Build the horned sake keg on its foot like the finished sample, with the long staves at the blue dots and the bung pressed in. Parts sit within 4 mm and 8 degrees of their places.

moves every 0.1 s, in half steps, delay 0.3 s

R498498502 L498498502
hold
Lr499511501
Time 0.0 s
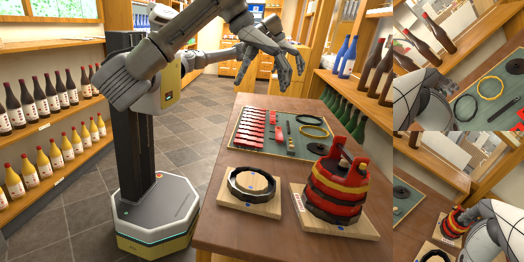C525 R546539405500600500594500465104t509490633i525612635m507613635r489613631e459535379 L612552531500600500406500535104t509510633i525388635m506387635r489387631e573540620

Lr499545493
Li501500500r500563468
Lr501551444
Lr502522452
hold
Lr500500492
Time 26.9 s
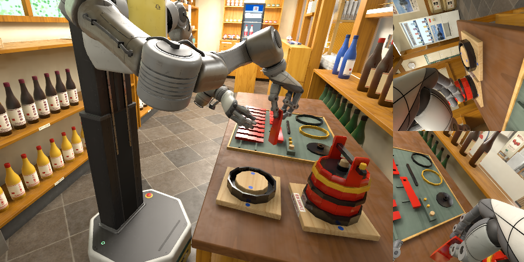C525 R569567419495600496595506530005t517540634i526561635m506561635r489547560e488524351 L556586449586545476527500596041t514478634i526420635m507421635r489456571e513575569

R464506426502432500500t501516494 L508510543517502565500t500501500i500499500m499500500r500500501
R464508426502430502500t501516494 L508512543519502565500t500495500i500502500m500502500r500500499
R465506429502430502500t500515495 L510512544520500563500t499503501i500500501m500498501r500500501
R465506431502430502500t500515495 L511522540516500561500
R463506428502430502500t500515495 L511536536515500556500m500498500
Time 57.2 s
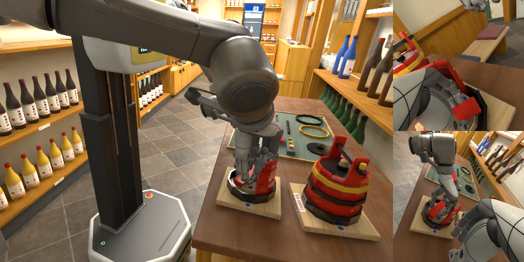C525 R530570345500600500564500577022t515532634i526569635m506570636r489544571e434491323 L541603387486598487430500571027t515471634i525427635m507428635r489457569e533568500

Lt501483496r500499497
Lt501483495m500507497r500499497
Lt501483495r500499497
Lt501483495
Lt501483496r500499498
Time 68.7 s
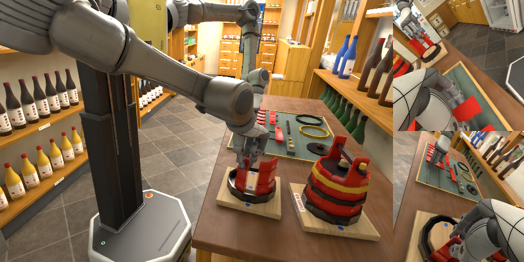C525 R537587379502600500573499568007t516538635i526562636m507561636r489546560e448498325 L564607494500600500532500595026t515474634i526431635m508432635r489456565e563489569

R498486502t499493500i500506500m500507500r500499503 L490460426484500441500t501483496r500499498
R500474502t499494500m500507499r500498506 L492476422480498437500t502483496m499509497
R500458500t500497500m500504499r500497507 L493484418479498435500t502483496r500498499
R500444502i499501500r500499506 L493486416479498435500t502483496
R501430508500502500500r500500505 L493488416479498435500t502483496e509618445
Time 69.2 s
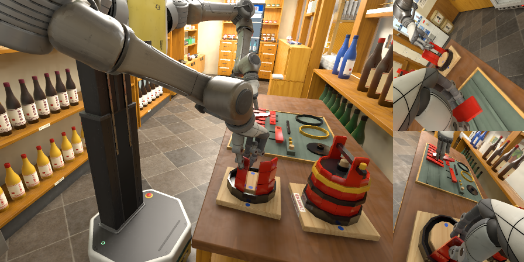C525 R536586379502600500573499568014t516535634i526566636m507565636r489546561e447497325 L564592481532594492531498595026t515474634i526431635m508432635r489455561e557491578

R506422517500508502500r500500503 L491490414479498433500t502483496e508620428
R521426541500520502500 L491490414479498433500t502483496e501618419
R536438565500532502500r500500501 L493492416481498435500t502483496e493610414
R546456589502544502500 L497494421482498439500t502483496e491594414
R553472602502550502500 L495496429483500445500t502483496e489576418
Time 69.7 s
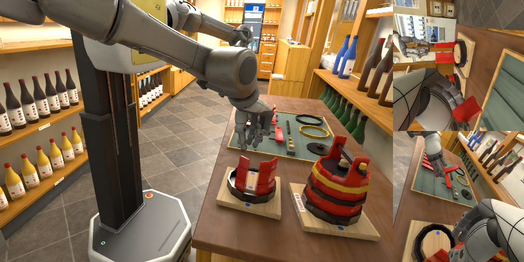C525 R537570380502600500575499566021t515532634i525569636m507569635r489544570e446489325 L565586459578558479528498596026t515474634i526431635m507432636r489453560e558522569

R556480606500554502500 L496496443486500456500t502483496e489556432
R558478609500554500500 L495496461490500468500t502483496e491536450
R558478611500554500500 L496498481494500483500t502483496
R554480608500554502500 L499498496499500494500t502483496
R551482602498550502500e622512597 Lt502483496
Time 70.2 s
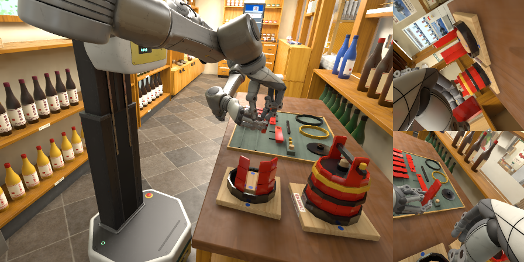C525 R550560402499600500595501532021t515532634i525569636m507569635r489544571e465497331 L565582439596508475525500597026t515474634i526431635m507432636r489453560e556544548

R546484591498544502500e606500597 Lt502483496
R535486571500534500500 Lt502483496
R522490547500524500500 Lt502483496
R509494523500512500500 Lt502483496
R501498508500504500500 Lt502483496
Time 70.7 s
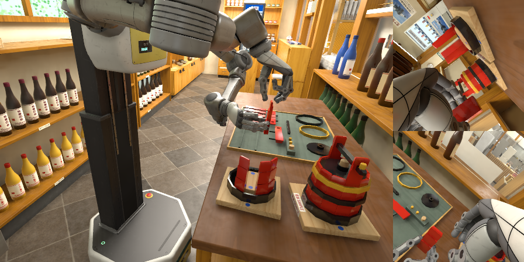C525 R565555429497600501599503486021t515532634i525569636m507569635r489544571e497502353 L565582436597500475525500597026t515474634i526431635m507432636r489453560e555547545

Lt502483496
Lt502483496
R498502500 Lt502483496
R498512502498498500500
R499526506496498501500
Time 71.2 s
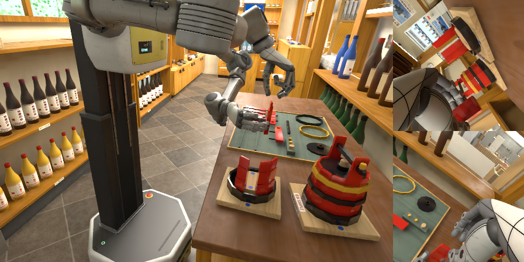C525 R568553436497600501597503474021t515532634i525569636m507569635r489544571e504502361 L565582436597500475525500597026t515474634i526431635m507432636r489453560e555547545

R499536506496498501500
R497538504498498502500t500502500i500498500m500499500
R498536502t501505500i500494500m500496500
R496530499m500496500
R496518499t501505500i500494500m500495500
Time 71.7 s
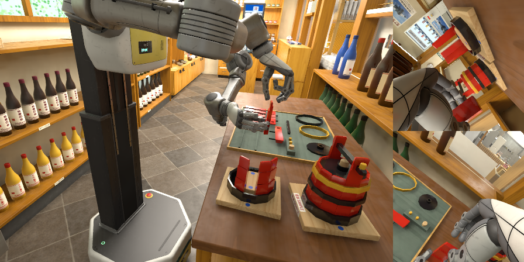C525 R569559437496600499597504476021t515532634i525569636m507569635r489544571e505505363 L565582436597501475525500597026t515474634i526431635m507432636r489453560e555547545

Rt501504500i500494500m500495500
Rt501504500i500494500m500495500
Rt500499500i500499499m500495500
Rm500498500
Rt501509498i499494498m500498499r500500499 Lt502487497i499506498m499507497
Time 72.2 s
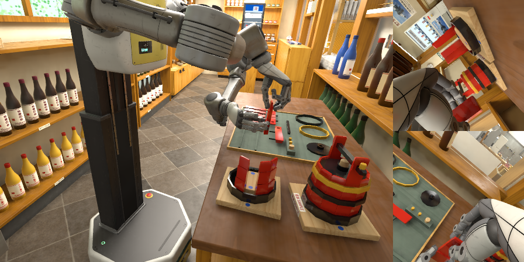C525 R568565437495600499597504476009t516538635i526562636m507563635r489544571e505509364 L565582436597501475525500597026t515474634i526431635m507432636r489453560e555547545

Rt502517495i499491498m500496498r500500497 Lt500496499i500502499m500502499
Rt502521493i498489497m500493496 Lt500501500i500499500m500499500
Rt502519493r500500497
Rt502518493i497489496m499493496r500500497 Li500499500m500499500
Rt502518494r500500497 Lt500501500i500499500m500499500
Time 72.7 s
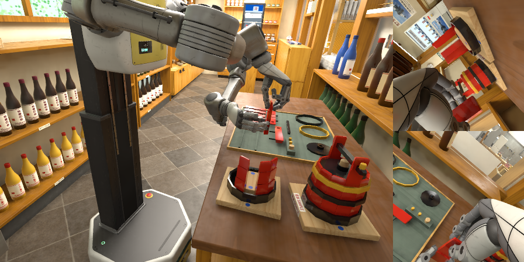C525 R569565437495600499597504476006t516538635i526560636m507561636r489544570e505509364 L565582436597500475525500597027t515474634i526430635m507431636r489453560e555547545

Rt502518494r500500497 Lt500503500i500497500m500497500
Rt502518494r500501497 Lt499506500i500492500m500492500r500501503
Rt502518494r500501497 Lt499504500m500491500r500503506
Rt502518494r500501497 Lt500502500i499495500r500503507
Rt502518494 Lt500499500r500502507
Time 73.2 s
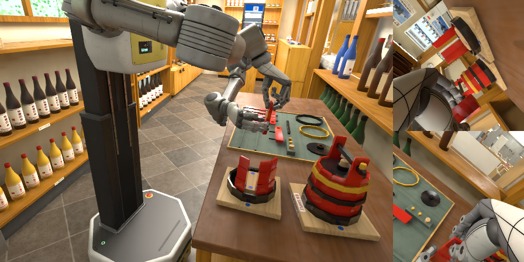C525 R568565437495600499597504476005t517539634i526559636m507561635r489544565e505509364 L565582436597500475525500597031t514476634i526428635m507429636r489453560e555547545

Rt502518494r500501498
Rt502518494 Lr500500503
Rt502518494r500501499 Lt500499500
R500498498t502518494 L494498501
R517498494t502518494e504492503 L479498503
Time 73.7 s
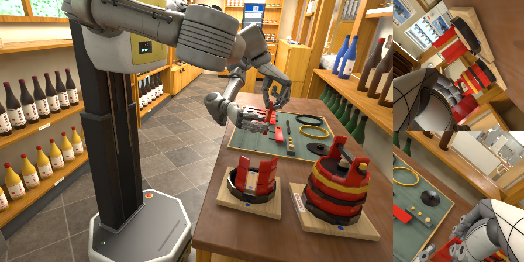C525 R568565437495600499597504476005t517539634i526559636m507561635r489545561e505509364 L565582436597500475525500597043t514479634i525421635m507420636r489457570e555547545

R528500486500498500500t502518494e502490500 L464500511500500502500
R501502460500490500500t502518494e476492467 L459500537504500517500
R461508432500482498500t502518494e443500430 L463504564510500532500
R427510415502478498500t502518494e414502406 L483504580514502546500
R407510411502476498500t502518494e396498401 L506506592517502557500t500499500i500501500m500503499
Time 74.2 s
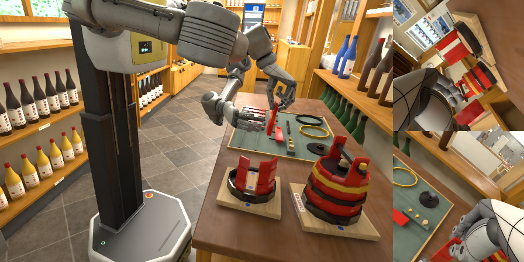C525 R572565434495600498597504478005t517539634i526559636m507561635r489546560e505508364 L560582438597503475525500597042t514478634i525421635m507420636r489456571e554548545

R403512410502474500500t502518494e384494406 L519506597518500563500m500502499
R403514410502474500500t502518494e374490414 L521508600517500565500t500493499i500503500m500504499r500500499
R403514410502474500500t502518494e367478424 L523510598518502563500t500498500i500501500m500501500r500500501
R403514410502476502500t502518494 L523512598518500563500t500495500i500503500m500502500r500500499
R413518414502476502500t502518494 L525510598519500565500t500502501i501500500m500499501r500500501
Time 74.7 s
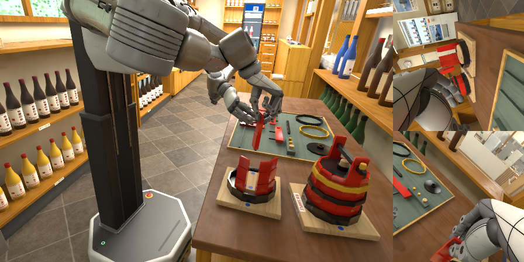C525 R552568412497600499600503499005t517539634i526559636m507560635r489546560e482507341 L559586462583551477527499596039t514477634i525421635m507422635r489456571e555531568

R430524420502480500500t502518494 L525512598519500565500
R466530439502486500500t502518494 L529514599517500565500i500499500
R495532459t501518494 L530518595517500565500
R507522481t501518494 L531528587516500559500
R505508495t501518494 L529540572514500548500e541456437
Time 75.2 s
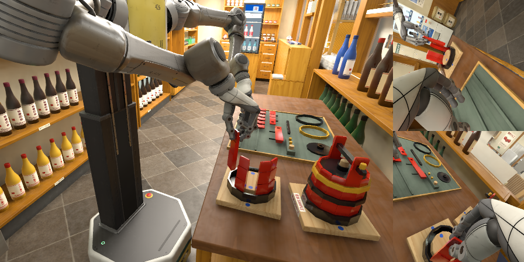C525 R531574390498600499598502519005t517539634i526559636m507560635r489546560e447501325 L563592488541591489529499596036t514475634i526423635m507423636r489457572e550499588

Rt501518494 L518546549512500530500e532502454
Rt501518494 L505544525508500513500
Rt501518494 L499526508
Rt501518494
Rt501518494
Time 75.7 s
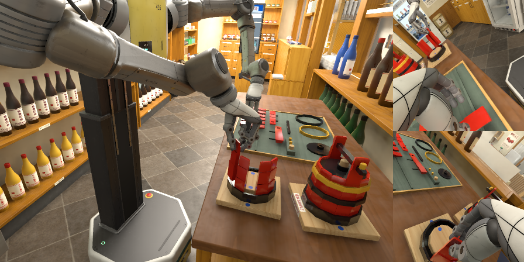C525 R532578386497600500598503521005t517539634i526559636m507560635r489546560e444502325 L567601506500600499529501596037t514476634i526423635m507422636r489456572e556482579

Rt501518494
Rt501518494
Rt501518494
Rt501518494 L500498502
Rt501518494
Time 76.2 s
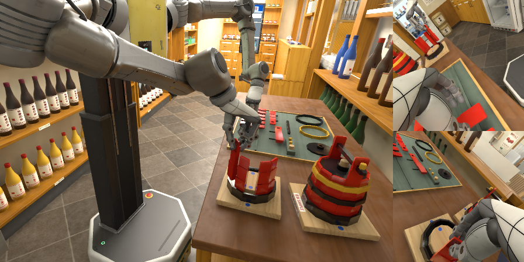C525 R532578386497600500598503521005t517539634i526559636m507560635r489546560e444502325 L567604507500600500529500596037t514476634i526423635m507422636r489456572e557485578

Rt501518494
Rt501518494
Rt501518494
Rt501518494
R500502498502500498500t501518494 L498506498
R505508493506502497500t501518494 L499518496
R507514491508504497500t501518494 L499526496
R505516493506502497500t501518494 L499526496
R501516496t501518494 L496522497
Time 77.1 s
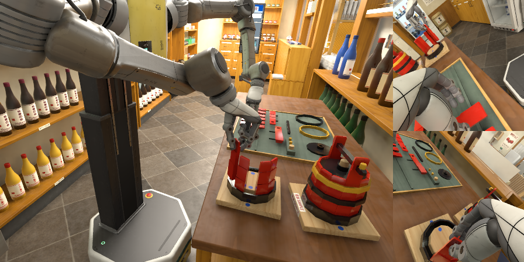C525 R532578386497600500598503521005t517539634i526559636m507560635r489546560e444502325 L568604507500600500529500596037t514476634i526423635m507422636r489456572e557485578

R498518500t501518494 L496518497
R498522502t501518494 L496512497t500499500i500503500m500504500
R498524500t501518494 Li500505500m500506500
R496520499t501518494 Lm500506500
Rt501518494 Lt500499500i500505500m500506500
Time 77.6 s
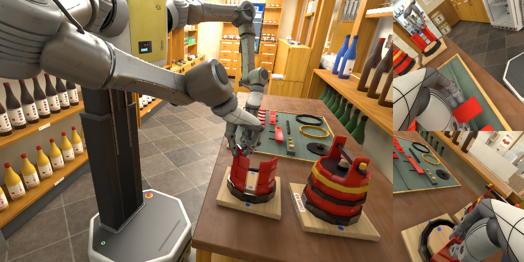C525 R533582385499600505598500520005t517539635i526559636m507560635r489546560e442506325 L568611506500600500529500596037t514476634i526423635m507422636r489456572e558491577

Rt501518494 Li500505500m500506500
Rt501518494 Li500505500m500503500
Rt501518494 Lt501495499i500501500m500502499
Rt501518494 Lt501487498i499502499m499504498r500500498
Rt501518494 Lt502481496i499506498m499507497r500500497
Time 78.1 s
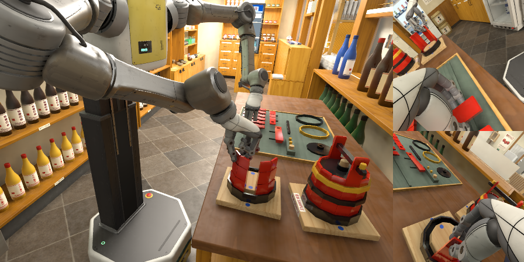C525 R533586385499600505598500520005t517539635i526559636m507560635r489546560e442509325 L568611505500600500529500596029t514476635i526430636m507431636r489456572e558492577

Rt501518494 Lt502481495i499508497m499509496r500500497
Rt501518494 Lt502481495i499510497m500511496r500500497
Rt500509497i499495498m500497498 L498488500t501482495r500500497
Rt500501500i500499500m500499500 L498468500t501482495r500500497
Rt500499500i500501500m500501500 L499442496497502496500t501482496r500500497
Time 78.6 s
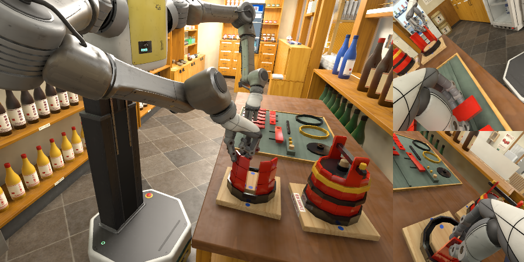C525 R533586385499600505598500520005t517539635i526559636m507560635r489546560e442509325 L568611505500600500529500596026t515473634i526430635m506431636r489456569e558492577

L498422486489506488500t501481496r500499497
Rt500500499i500501500m500501500 L498422469479514479500t501481495m499510496r500499497
Rt500499500i500501500m500501500 L500438454466522465500t501481495i499508498r500499497
R500494502t499495500i499505500m500505500r500500501e506490499 L502458444460526456500t501481495
R500482502t499493500i499509499m500507500r500498505 L504474442456528452500t501481495r500499498
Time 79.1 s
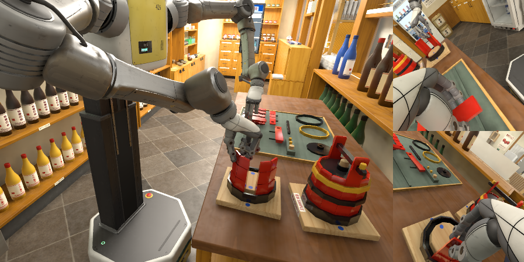C525 R533586385499600505598500520009t516537635i526561636m507562635r489546560e442509325 L568601504504600497530502595026t515474634i526431635m507432636r489456564e556485580

R500466500t499496500i500507499r500497507 L504484440454530451500t501481495r500498499
R498452500t500499499r500498507 L506488440454528451500t501481495
R500438502t500501500r500499506 L506490438452528449500t501481495
R503426508500494500500r500500504 L506490438452528449500t501481495
R513424526500482500500 L508492439452528449500t501481495
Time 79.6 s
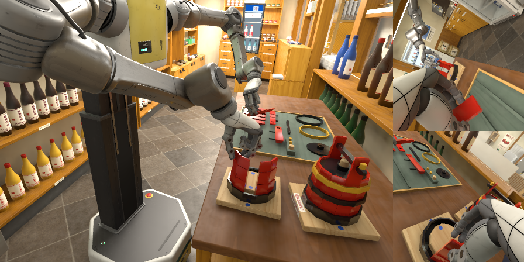C525 R533583385499600505598500520022t515531635i525569636m507569635r489544565e442505325 L570590488534585459556517581026t515473634i526431635m507432636r489454560e545500594

R528432548500464500500 L511494437454528451500t501481495
R543450570498450500500e582442519 L511494437456526454500t501481495
R552468582498440500500 L510494439458526456500t501481495
R552480590498436500500 L509494447463522461500t501481495e510564443
R552484590498436498500 L505494460474516470500t501481495
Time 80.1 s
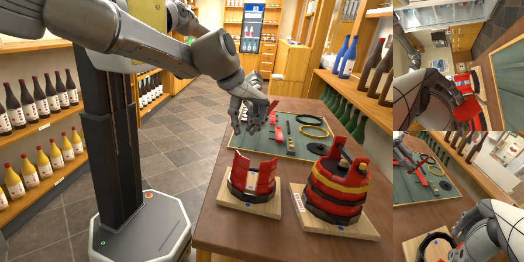C525 R537565390499600504594499533022t515532635i526570635m507569635r489543571e447492325 L573585469546540421582514555026t515473634i526431635m507432636r489453560e537531593

R552484590498436498500 L501494476484510482500t501481495
R552484590498434498500 L497496490493504491500t501481495
R550484590496434497500 Lt501481495
R550484592498434500500 L498498500t501481495
R550484590498434500500 Lt501481495
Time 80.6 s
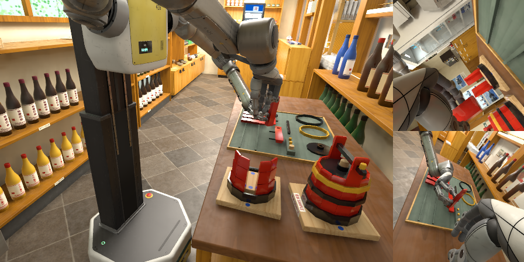C525 R551560413498600501561500579022t515532635i526570635m507569635r489543571e476479337 L575582457537502407593501537026t515473634i526431635m507432636r489453560e538546580

R550486590498434498500 Lt501481495
R549486587498436498500 Lt501481495
R546486581498440498500e583530618 Lt501481495
R537488568498450498500e564518610 Lt500481495
R528490550498462498500e548510593 Lt500481495
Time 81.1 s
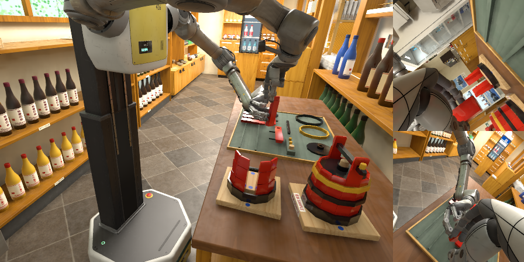C525 R566556437499600498505502600022t515532635i526570635m507570635r489543571e502486359 L575582456537500407593500537026t515473634i526431635m507432636r489453560e538546580

R514494528498478500500e530510563 Lt500481495
R505494511 Lt500481495
R498498500500498498500 Lt500481495
Lt500481495
Lt500481495
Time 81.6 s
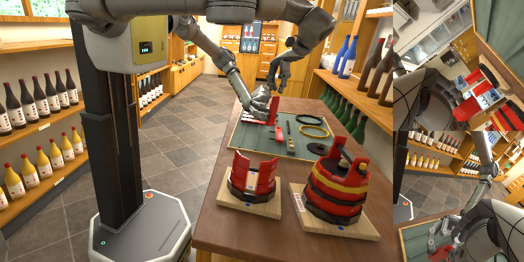C525 R576554453500600497464503593022t515532635i526570635m507570635r489543571e517490383 L575582456537500407593500537026t515473634i526431635m507432636r489453560e538546580

R500506500500500502500 Lt500481495
R502520500499500504500 Lt500481495
R502532498499500504500 Lt500481495
R500538498499500504500 Lt500481495
R498538498499498504500t501504500i500496500m500497500 Lt500481495
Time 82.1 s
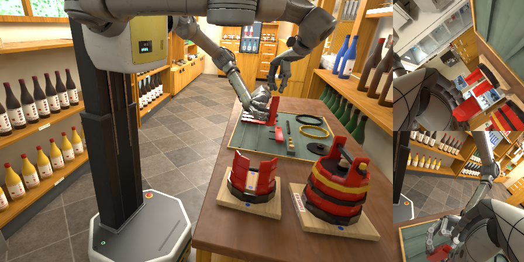C525 R576554453500600497463503593022t515532635i526570635m507570635r489543571e518491384 L575582456537501407593500537026t515473634i526431635m507432636r489453560e538546580

R496534497t501506500i500495500m500495500 Lt500481495
R496524499t501506500i500495500m500495500e501512510 Lt500481495
R496510499t501505500i500495500m500495500 Lt500481495i498509497
Rt501505500i500495500m500495500 Lt500481495
Rt501505500i500494500m500495500 Lt500481495
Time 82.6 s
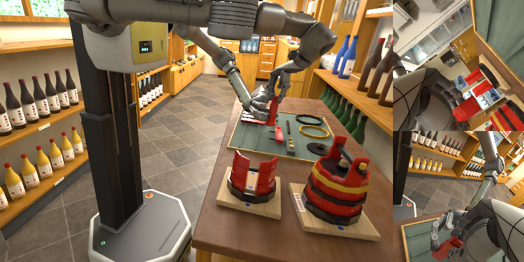C525 R577564453497600497462502593015t516535635i526566636m507567635r489543571e519498388 L575582456537501407593500537026t515473634i526431635m507432636r489453560e538546580

Rt500504499i499498499m500499499 Lt500481495i499509498
Rt501511496i499496498m500496498r500500498 Lt500481495
Rt502517493i498493497m499494496r500500497 Lt500490498i499504499m500505498
Rt502518493i498491497m499492496r500500497 Lt500500499i500500499m500501500
Rt502517494i498490497m499491496r500500497 Lt500501500m500499500
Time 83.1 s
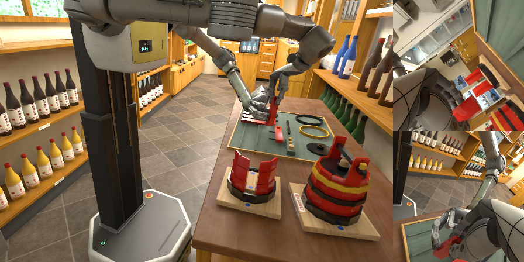C525 R577565453497600497462502593007t516538635i526561636m507562636r489543571e519498388 L575582456537501407593500537026t515473634i525431635m507432636r489453560e538546580

Rt501517494r500500497 Li500499500
Rt501517494r500500497 Lt500499500i500499500m500499500
Rt501517494r500501497 Lt500500499i500498500m500499500
Rt501517494r500501497 Lt499504500i500495500m500495500
Rt501517494r500501497 Lt499506500i500492501m500490500r500502505
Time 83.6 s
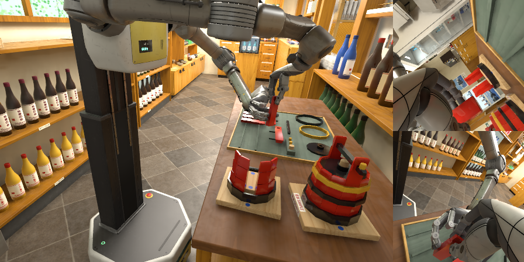C525 R577565453497600497462502593005t517540634i526562636m507562635r489544566e519498388 L575582456537501407593500537030t514476634i526430635m507430636r489453560e538546580

Rt501517494 Li500494500m500492499r500503507
Rt501517494i498491496r500501498 Lt500501500r500503507
Rt501517494 Lt500498500i500499500r500501506
Rt501517494r500502499 Lt500497500
Rt501517494
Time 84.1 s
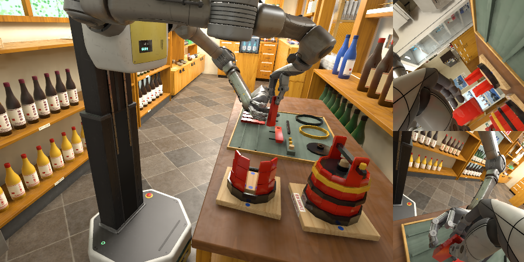C525 R577565453497600497462502593005t517540634i526561636m507561635r489545561e519498388 L575582456537501407593500537043t513481634i526422635m507421636r489455565e538546580

Rt501517494 Lr500500501
R502498488t501517494 L493498509
R508498471t501517494 L486498528
R506500452500514500500t501517494 L481500552507496507500
R500500437500536500500t501517494 L478502574517488521500
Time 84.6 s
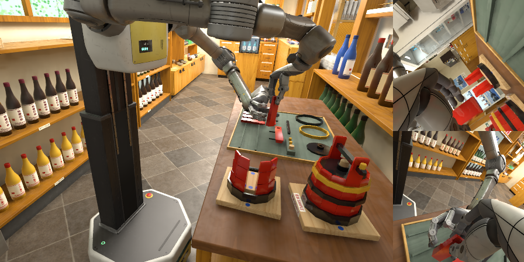C525 R577565453497600497462502593005t517540634i526562635m507561635r489547560e519498388 L575582456537501407593500537042t514478634i526421635m507420635r489457571e538546580

R494502428500552498500t501517494e461488412 L481502582530480532500
R485504429498562498500t500517494e450476404 L486504577539476542500
R481504435498568498500t500517494e446472408 L492506572542474546500t500499500
R480504439500570498500t500517494e446464420 L499506570544472548500t500494499i500503499m500502499e501446522
R482506437500570500500t500517494e448454434 L499508568544472548500t500498500i500502500m500501500e515400522
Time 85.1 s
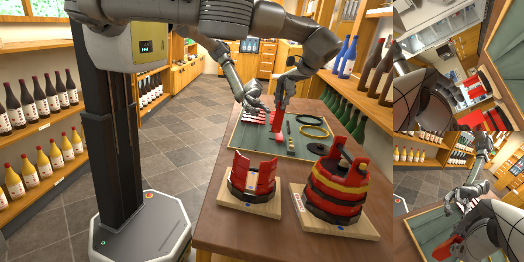C525 R578566439496600497490503599005t517540634i526562635m507561635r489547560e514497376 L571584474544523413588509547042t514478634i526421635m507420635r489457571e532537593

R482504437498570500500t500517494 L499508568544472548500t500498500e536376505
R482504437498570498500t500517494 L501508571546472549500t500492499i499504500m500504500r500500498e540382489
R478508437498570498500t500517494e460450466 L501512569546472549500t500501500i499500500m500499500r500500501e535402482
R478504439500570498500t500517494e455490458 L503510567544472548500i500499500m500500501r500500501e536408471
R478506440500568500500t500517494 L503512565544472548500
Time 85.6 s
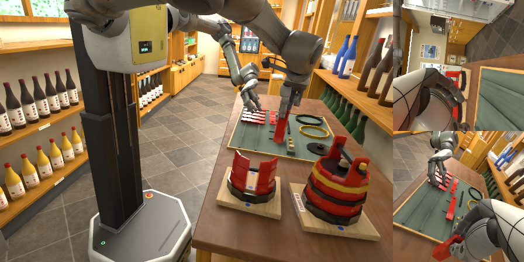C525 R574568422495600498552504586005t517540634i526562635m507561635r489547560e499485355 L571589493541572444565519573037t514475634i526423635m507421635r489457571e534511602

R480508437500570498500t500517494 L506520563544472546500m500501500
R483508435498572498500t500517494 L506534561542474544500
R482506437498572498500t500517494 L503546549534482535500
R482504439498570498500t500517494 L502548529519490521500
R480510439498566498500t500517494e478530485 L499538510509498509500
